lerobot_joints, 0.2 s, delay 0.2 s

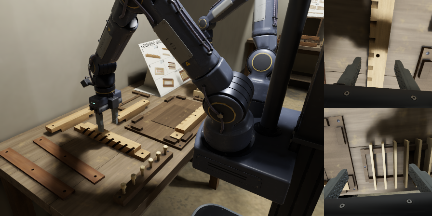R joints -4 13 -25 112 -17 51 -10, 374 -351 981, 0 0 -100, 0 -100 0, 110. L joints 4 35 0 102 -29 45 17, 465 249 898, -1 0 -100, 0 -100 0, 60. Torso joints 541. Base. Camera -97 773 1338, 48 -76 -44, -84 -55 2
{"right_j1.pos": -3.6, "right_j2.pos": 12.8, "right_j3.pos": -25.0, "right_j4.pos": 111.8, "right_j5.pos": -17.1, "right_j6.pos": 50.8, "right_j7.pos": -10.3, "right_grip.pos": 100, "left_j1.pos": 4.5, "left_j2.pos": 35.3, "left_j3.pos": -0.4, "left_j4.pos": 102.4, "left_j5.pos": -29.0, "left_j6.pos": 44.6, "left_j7.pos": 16.6, "left_grip.pos": 54, "t1.pos": 540.9, "forward.pos": 0.0, "left.pos": 0.0, "turn_left.pos": 0.0}

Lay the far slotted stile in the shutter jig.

{"right_j1.pos": 1.1, "right_j2.pos": 15.6, "right_j3.pos": -25.9, "right_j4.pos": 110.3, "right_j5.pos": -15.3, "right_j6.pos": 47.8, "right_j7.pos": -16.1, "right_grip.pos": 100, "left_j1.pos": 4.4, "left_j2.pos": 36.0, "left_j3.pos": -0.7, "left_j4.pos": 102.4, "left_j5.pos": -29.3, "left_j6.pos": 43.6, "left_j7.pos": 16.8, "left_grip.pos": 54, "t1.pos": 540.9, "forward.pos": 0.0, "left.pos": 0.1, "turn_left.pos": 0.0}
